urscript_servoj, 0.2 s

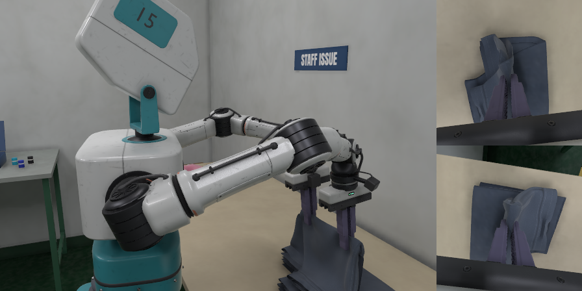R joints 112 3 -123 62 120 -69 -49, 582 -30 977, 12 2 -99, -98 -15 -12, 8. L joints 103 26 -103 81 96 -81 -27, 556 135 977, 12 2 -99, 98 15 12, 7. Torso joints 374. Base. Camera 70 -826 1441, 20 96 -21, 98 -21 -2
servoj([1.9463, 0.0563, -2.1471, 1.0888, 2.0990, -1.2063, -0.8612]) # right
rq_move(239) # right
servoj([1.7952, 0.4474, -1.8011, 1.4137, 1.6831, -1.4209, -0.4690]) # left
rq_move(240) # left
set_torso([0.374])
set_base([0.000, 0.000, 0.0000])

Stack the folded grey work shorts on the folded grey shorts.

servoj([1.9243, 0.0277, -2.1847, 1.0462, 2.1042, -1.1621, -0.8796]) # right
rq_move(243) # right
servoj([1.7714, 0.4417, -1.8135, 1.3943, 1.6413, -1.3810, -0.4763]) # left
rq_move(243) # left
set_base([0.000, 0.000, 0.0005])
